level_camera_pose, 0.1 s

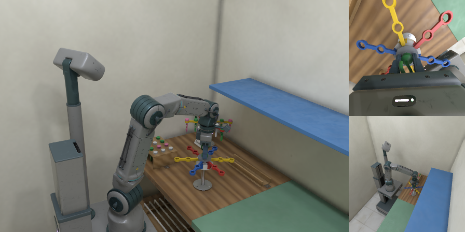R 163 762 1313, 0 100 0, -18 1 -98, 29. Base. Camera 934, 1 40 92, 100 -3 0
R541691578500600500482501402029 B500500500

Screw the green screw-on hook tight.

R541691578500600500437501422000
